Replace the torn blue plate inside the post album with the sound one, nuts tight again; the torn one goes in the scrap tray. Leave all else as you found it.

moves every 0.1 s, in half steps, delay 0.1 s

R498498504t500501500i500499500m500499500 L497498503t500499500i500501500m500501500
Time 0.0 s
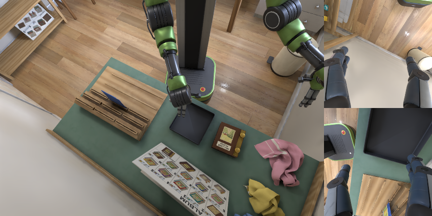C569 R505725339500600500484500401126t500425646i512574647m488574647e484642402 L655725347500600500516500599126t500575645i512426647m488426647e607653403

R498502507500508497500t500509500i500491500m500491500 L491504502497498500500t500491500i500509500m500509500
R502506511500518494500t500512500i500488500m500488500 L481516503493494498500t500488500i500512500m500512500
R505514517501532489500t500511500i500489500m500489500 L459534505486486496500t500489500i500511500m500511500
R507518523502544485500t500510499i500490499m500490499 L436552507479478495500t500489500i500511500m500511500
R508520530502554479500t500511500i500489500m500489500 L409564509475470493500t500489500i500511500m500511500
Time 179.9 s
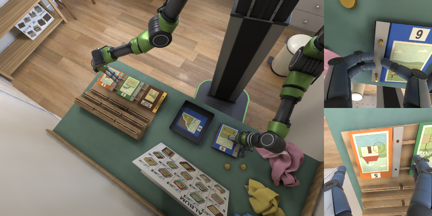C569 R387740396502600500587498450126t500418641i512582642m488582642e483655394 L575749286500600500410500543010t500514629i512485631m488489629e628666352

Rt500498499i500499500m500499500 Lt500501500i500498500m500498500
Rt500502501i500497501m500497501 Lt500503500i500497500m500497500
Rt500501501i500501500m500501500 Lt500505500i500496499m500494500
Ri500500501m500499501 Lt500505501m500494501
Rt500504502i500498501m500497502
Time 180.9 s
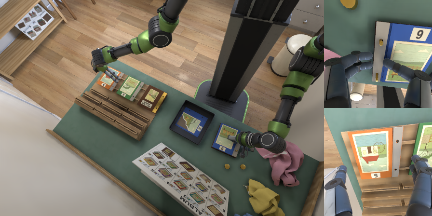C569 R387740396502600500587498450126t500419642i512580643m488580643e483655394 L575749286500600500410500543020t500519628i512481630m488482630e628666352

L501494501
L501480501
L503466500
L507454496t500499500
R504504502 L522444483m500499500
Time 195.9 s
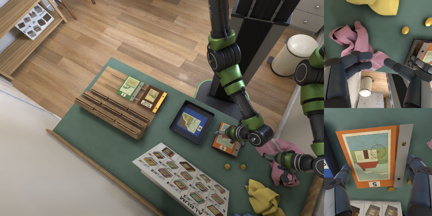C569 R563743292501600500590499457124t500427645i512569647m488568647e545656359 L604726261500600501410499544023t500521630i512481630m488481630e629665339

R499492501
hold
hold
R500498503
R501498501
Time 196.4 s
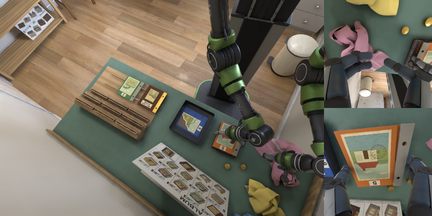C569 R563742292501600500590499457124t500427645i512569647m488568647e545656359 L604726261500600501410499544023t500521630i512481630m488481630e629665339

R503498500
R503498500
hold
hold
hold
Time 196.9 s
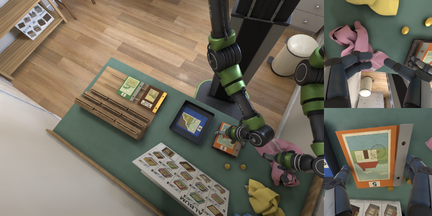C569 R563742292501600500590499457124t500427645i512569647m488568647e546656358 L604726261500600501410499544023t500521630i512481630m488481630e629665339

hold
R500498503
hold
hold
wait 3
R500500503
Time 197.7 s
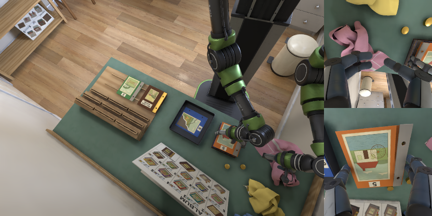C569 R563742292501600500590499457124t500427645i512569647m488568647e546656359 L604726261500600501410499544023t500521630i512481630m488481630e629665339

R500504503
R500506503
R499506501m500492502
R499506501
R499506501
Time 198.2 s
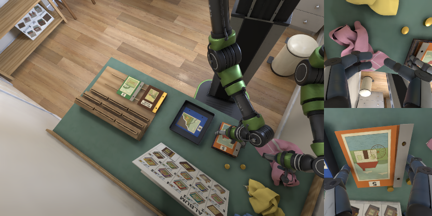C569 R563744292501600500590499457124t500427645i512569647m488568647e546656358 L604726261500600501410499544023t500521630i512481630m488481630e629665339

hold
hold
hold
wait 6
R498500504
hold
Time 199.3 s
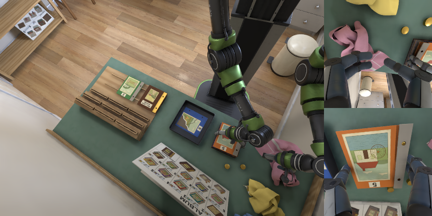C569 R563744292502600499590498457124t500427645i512569647m488568647e546656358 L604726261500600501410499544023t500521630i512481630m488481630e629665339

R497504503
R497506503
R497508503
R498508504
R500510503
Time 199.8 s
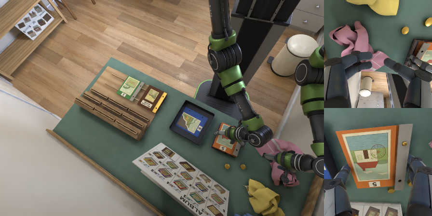C569 R563746292501600500590499457124t500427645i512569647m488568647e546655357 L604726261500600501410499544023t500521630i512481630m488481630e629665339

R500508503
R499506501
hold
hold
hold
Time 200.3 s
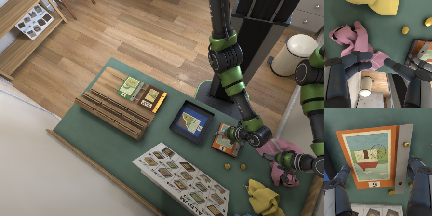C569 R563747292501600500590499457124t500427645i512569647m488568647e546655357 L604726261500600501410499544023t500521630i512481630m488481630e629665339

Li500500501m500500501
Lt500507506i500494506m500494506
Lt500524515i500477515m500477515
Lt500542516i500458516m500458516
Lt500543510i500454509m500453509
hold
Li500484498
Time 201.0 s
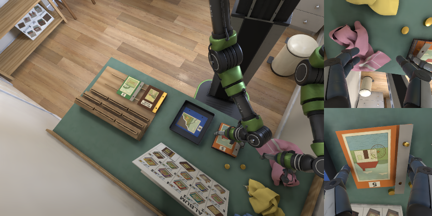C569 R563747292501600500590499457124t500427645i512569647m488568647e546655357 L604726261500600501410499544112t500564647i512436648m488436648e629665339

Lt500507498m500495499
hold
Rt500507502i500495501m500494501 Lt500498499i500504500m500504500
Rt500502501i500498501m500498501 Lt500488500i500512500m500512500
Rt500499500i500501500m500501500 Li500512500m500512500
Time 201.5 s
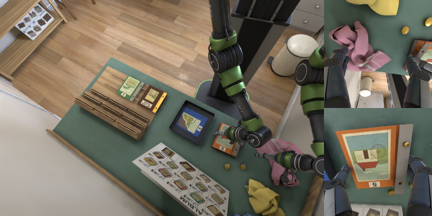C569 R563747292501600500590499457125t500427645i512569647m488569647e546655357 L604726261500600501410499544125t500572646i512429647m488429647e629665339

Rt500498500i500502500m500502500 Lt500489500i500511500m500511500
Rt500497499i500503500m500503500 Lt500489500i500511500m500511500
Rt500496499i500504500m500504500 Lt500489500i500511500m500511500
Rt500492496i500509496m500510496 Lt500489500i500511500m500511500
Ri500508496 Lt500489500i500511500m500511500
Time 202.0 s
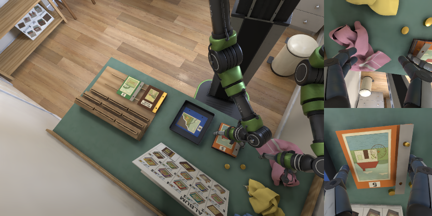C569 R563747292501600500590499457126t500422644i512574646m488574646e546655357 L604726261500600501410499544088t500553646i512448647m488448647e629665339

Rt500496498 Lt500489500i500511500m500512500
Lt500489500i500511500m500512500
Lt500489500i500511500m500512500
Lt500489500i500512500m500511500
Lt500496499i500503499m500503499
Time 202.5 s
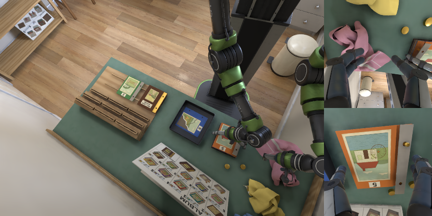C569 R563747292501600500590499457126t500417641i512581643m488581643e546655357 L604726261500600501410499544055t500537646i512464647m488465647e629665339

Lt500497500i500503500m500503500
Lt500497500i500502500m500502500
Lt500494499i500505500m500505500
Lt500498500i500501500m500501500
Li500501500m500501500
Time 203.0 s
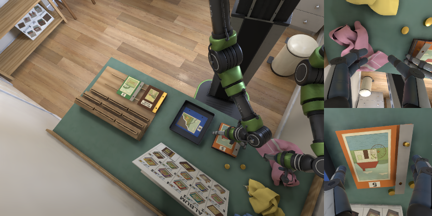C569 R563747292501600500590499457126t500417641i512581643m488581642e546655357 L604726261500600501410499544042t500529645i512470647m488471647e629665339

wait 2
R500496503 L496498504
R500482503 L484498512
R497466503 L469496520
R490450504 L452498530
R475442509499498501500 L441498539499502499500
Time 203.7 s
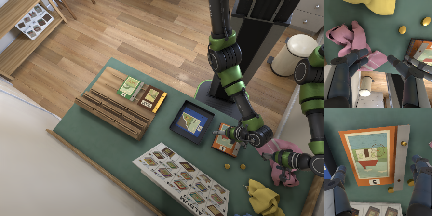C569 R562741292501600499590499457126t500417641i512581643m488581642e545656359 L599726264500600501410500544042t500530646i512470647m488471647e628665341

R440452520 L434500543
R402468532500496500500 L431500543499504501500
R373482542 L431504543
R360488548500496500500 L431508540
R357490554 L434516543
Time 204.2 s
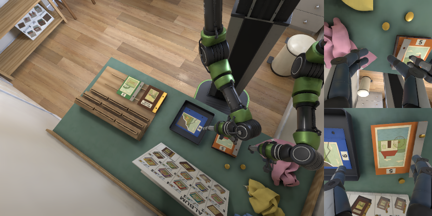C569 R544736298502600499591498459126t500417641i512581643m488581642e535663372 L587727272500600500411500546042t500530646i512470647m488471647e627666347

R357490559 L436522542500498500500
R359490565 L440528544500496500500
R363490569499502501500 L446530541
R366492575500504503500 L459532532501496501500
R369494578500506503500 L473530521
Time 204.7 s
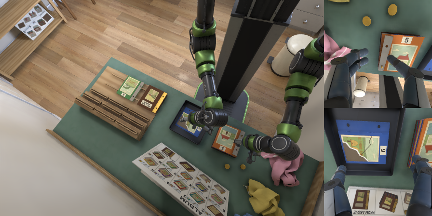C569 R515734311502600499591498459126t500417641i512581643m488581642e528666390 L575733280500600500410500544042t500530646i512470647m488471647e627666350

R371496584501506501500 L487526512
R374496587501508501500 L494522505
R376498590501508501500 L499514501
R378500591500508503500 L501508501
R378502591500508503500
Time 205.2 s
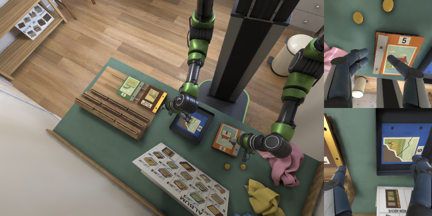C569 R489733329502600499589498455126t500417641i512581643m488581642e529666403 L573737281500600501410499543042t500530646i512470647m488471647e627666350

R378504591500508503500
R376506590500508503500
R375508591
R372508588500506503500
R372508586
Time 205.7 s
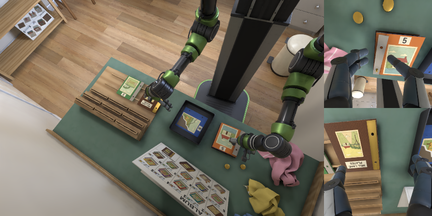C569 R463735348502600499587497450126t500417641i512581643m488581642e533666404 L573737281500600501410499543042t500530646i512470647m488471647e627666350

R371508584501504501500
R371510584
R371508584
R372508586
R380504582
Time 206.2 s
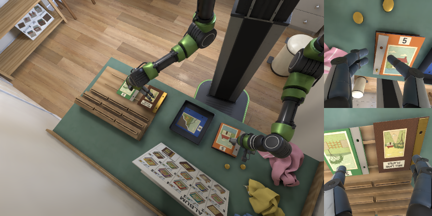C569 R437737365503600499586497449126t500417641i512581643m488581642e526666397 L573737281500600501410499543042t500530646i512470647m488471647e627666350

R394504577500498503500
R425510557
R453516537
R478514517
R491508508
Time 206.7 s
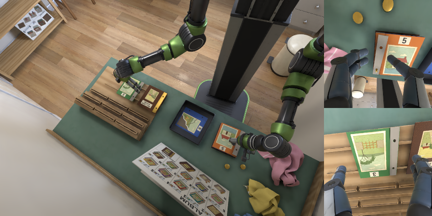C569 R422739377502600499586498450126t500417641i512581643m488581642e517666394 L573737281500600501410500543042t500530646i512470647m488471647e627666350

hold
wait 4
R503498500
R504498499
hold
hold
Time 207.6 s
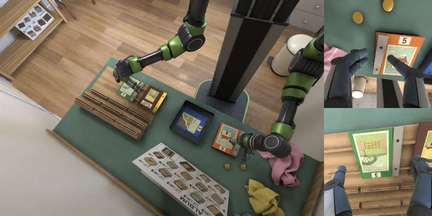C569 R422740377502600499586498450126t500417641i512581643m488581642e517666394 L573737281500600501410500543042t500530646i512470647m488471647e627666350

hold
L503508503
L504518504
L504526504
L504526504
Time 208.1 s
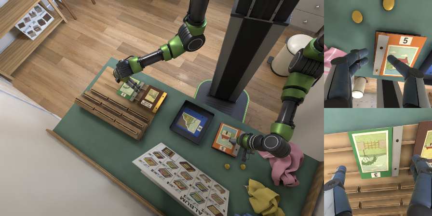C569 R422740377502600499586498450126t500417641i512581643m488581642e517666394 L573739282500600501410500543042t500530646i512470647m488471647e627666350

L504520502
L506514500
L506508497
hold
L506502497
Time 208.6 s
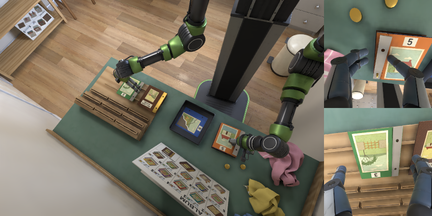C569 R422740377502600499586498450126t500417641i512581643m488581642e517666394 L574743282500600501410499543042t500530646i512470647m488471647e626666349

hold
L504498499
L504498499
L504498499
L504498499
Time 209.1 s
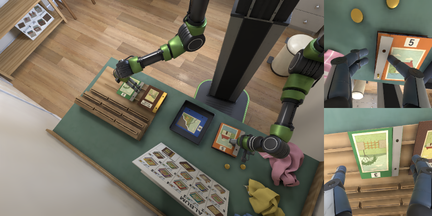C569 R422739377502600499586498450126t500417641i512581643m488581642e517666394 L574743281500600501410499543042t500530646i512470647m488471647e626666349

L504500499
L504500499
L504500499
L504498499
L503498497
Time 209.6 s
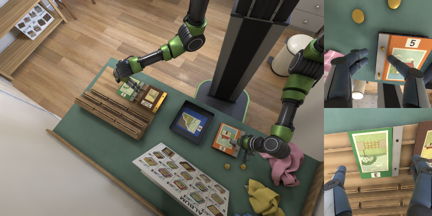C569 R422740377502600499586498450126t500417641i512581643m488581642e517666394 L575743281500600501410499543042t500530646i512470647m488471647e626666349

L503498497
hold
L504498499
hold
hold
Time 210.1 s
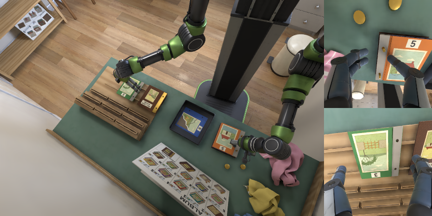C569 R422740377502600499586498450126t500417641i512581643m488581642e517666394 L575743280500600501410500543042t500530646i512470647m488471647e626666348

hold
Rt500501500m500499500 L501488501
L503474500
L510460496
R503500503 L522452488
R504514502 L544448471500502500500
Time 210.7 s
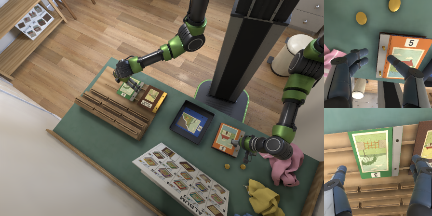C569 R422740377502600499586498450126t500418641i512581643m488580643e517666394 L576738279500600500410500543042t500530646i512470647m488471647e627666349

R504528502 L567450455
R504538502 L588454442
R504540502 L600458437500498500500
R504536502 L599464440499500499500
R501528501 L595472450
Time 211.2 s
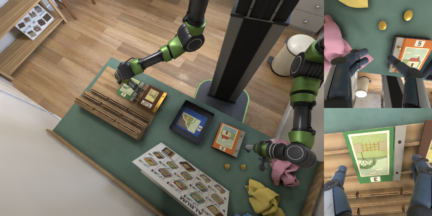C569 R422746377502600499586498450126t500418641i512581643m488580643e515666394 L591729269499600500410499544042t500530646i512470647m488471647e628665344

R501518501 L577484460
L560492470
L535498482
L517498492500498500500
hold
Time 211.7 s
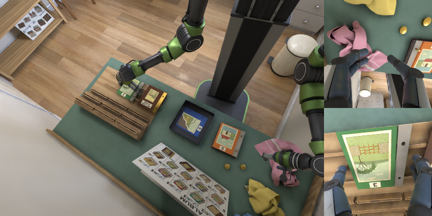C569 R422749377502600499586498450126t500418641i512581643m488580643e515666394 L604726261500600500410500544042t500530646i512470647m488471647e629665339

hold
L501500501
hold
Rt500506504i500492504m500494504
R501498501t500510504i500488504m500491504
R501498501501500501500t500511503i500488503m500490503
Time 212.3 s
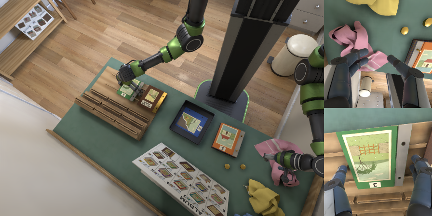C569 R422749377502600499586498450126t500423644i512575645m488576645e515666394 L604726261500600500410500543042t500530646i512470647m488471647e629665339

Rt500510501i500490501m500490501
R501498501t500507501i500497501m500487501
Rt500504501i500497501m500498501
Rt500507503i500494502m500497502
Rt500511504i500491503m500494503
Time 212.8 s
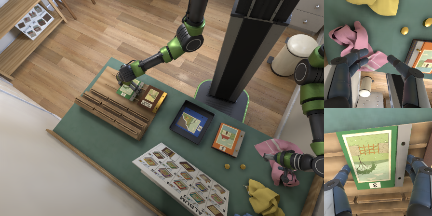C569 R422749377501600500586499450125t500428644i512570646m488571646e515666394 L604726261500600500410500543042t500530646i512470647m488471647e629665339

Rt500510504m500492503
Rt500510503i500490503m500491503
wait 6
R501496501
R501492501
R501488501
R501486501
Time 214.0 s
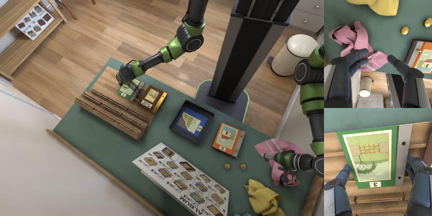C569 R422748377501600500586499450124t500429645i512570646m488570647e515666394 L604726261500600500410500543042t500530646i512470647m488471647e629665339

R501484501
R501482501
R501480501
R501482501
R501486501
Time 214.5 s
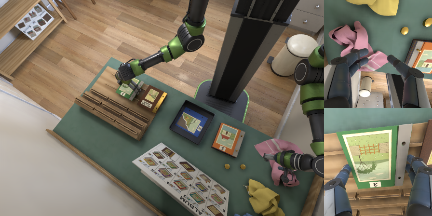C569 R422745377501600500586499450124t500429645i512570646m488570647e516666394 L604726261500600500410500543042t500530646i512470647m488471647e629665339

R501492501
hold
hold
R506488497
R513478494
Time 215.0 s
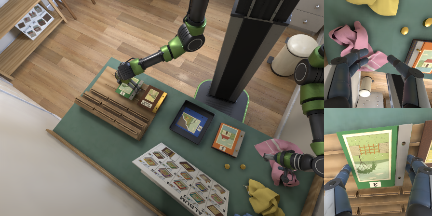C569 R422744377501600500586499450124t500429645i512570646m488570647e517666394 L604726261500600500410500543042t500530646i512470647m488471647e629665339

R532476482
R553480469
R576484453
R594484442
R604484439
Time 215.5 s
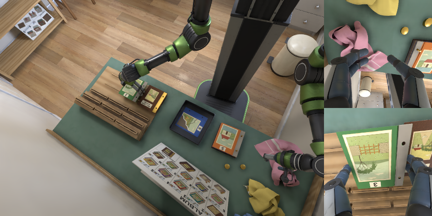C569 R433740369501600500586499450124t500429645i512570646m488570647e525666397 L604726261500600500410500543042t500530646i512470647m488471647e629665339

R608486438
R611488438499500499500
R611488438
R614488438
R614490438499498499500
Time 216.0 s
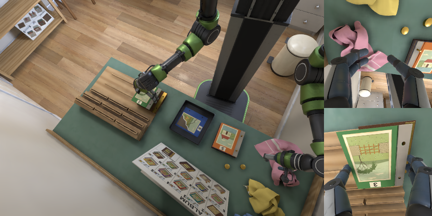C569 R456737355500600500586500450124t500429645i512570646m488570647e534666404 L604726261500600500410500543042t500530646i512470647m488471647e629665339

R614492438
R612492436499496499500
R612492436
R612494436499496496500
R611496435499496496500
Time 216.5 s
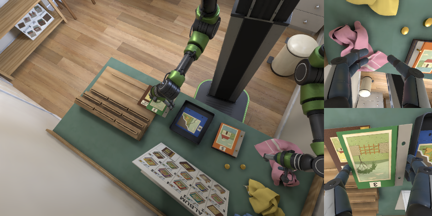C569 R479736342500600500587500452124t500429645i512570646m488570647e534666409 L604726261500600500410500543042t500530646i512470647m488471647e629665339

R611496432
R611496432499496499500
R611498432499496499500
R611498432500494497500
R611500432
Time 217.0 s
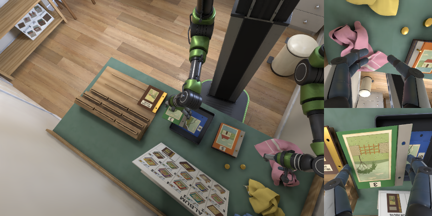C569 R501735327500600499589500454124t500429645i512570646m488570647e529666404 L604726261500600500410500543042t500530646i512470647m488471647e629665339

R612500434500496497500
R612500434
R614500435
R614500435500498497500
R615502437
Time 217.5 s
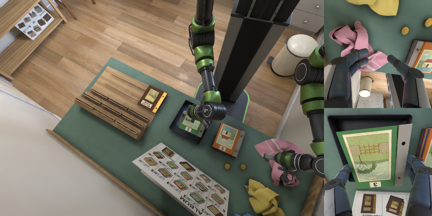C569 R524735313500600500590500456124t500429645i512570646m488570647e529666390 L604726261500600500410500543042t500530646i512470647m488471647e629665339

R615502437
R613502441
R611502443
R600502450
R587502459499498499500
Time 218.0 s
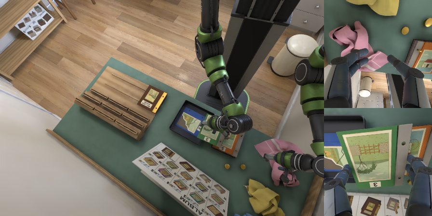C569 R547736300501600500590499456124t500429645i512570646m488570647e536663373 L604726261499600500410499543042t500530646i512470647m488471647e629665340

R562508471
R541514482
hold
R507506499
hold
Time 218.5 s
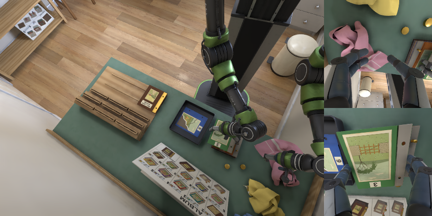C569 R556739296501600500590499457124t500429645i512570646m488570647e540660366 L604726261499600500410499543042t500530646i512470647m488471647e629665340

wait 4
R497500503
hold
hold
hold
R509498498
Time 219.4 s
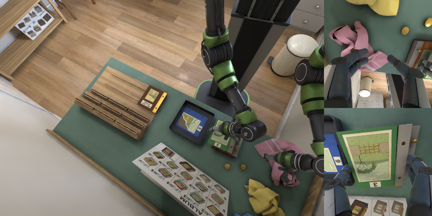C569 R556739296501600499590499457124t500429645i512570646m488570647e540660366 L604726261499600500410499543042t500530646i512470647m488471647e629665340

R519500494
R529500487
R532502487
R529504487
R523506490
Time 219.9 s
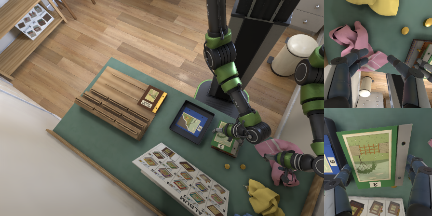C569 R561739293501600499590499457124t500429645i512570646m488570647e543658362 L604726261499600500410499543042t500530646i512470647m488471647e629665340

R516510494
R509510498
R503508503
R500504503
hold
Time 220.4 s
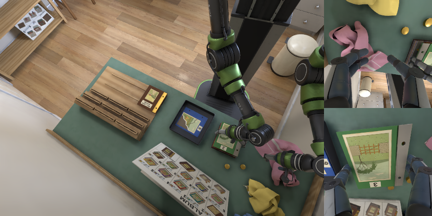C569 R563741292501600499590499457124t500429645i512570646m488570647e545657360 L604726261499600500410499543042t500530646i512470647m488471647e629665340

hold
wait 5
R500498503500502500500
R501498501
hold
R500500500
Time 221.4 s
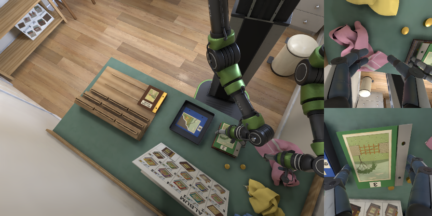C569 R563742292501600500590499456124t500429645i512570646m488570647e545656359 L604726261499600500410499543042t500530646i512470647m488471647e629665340

R500502500
hold
R500502503
R500504503
hold
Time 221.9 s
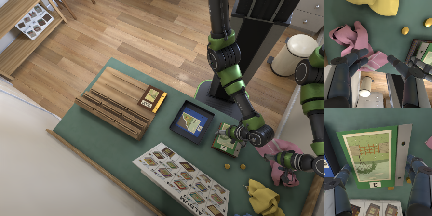C569 R563742292501600499590499456124t500429645i512570646m488570647e545656359 L604726261499600500410499543042t500530646i512470647m488471647e629665340

R501504501
R500506503
R500506503
R498506504
hold
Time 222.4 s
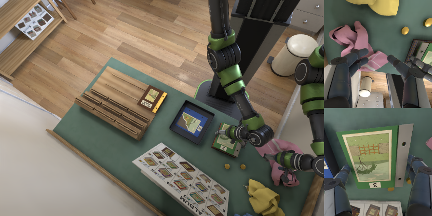C569 R563743292502600499590498456124t500429645i512570646m488570647e545656358 L604726261499600500410499543042t500530646i512470647m488471647e629665340

R498504504
hold
hold
hold
hold
hold
hold
Rt500511503m500493502
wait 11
R498500504
hold
hold
hold
hold
R498500504
hold
hold
R497500503
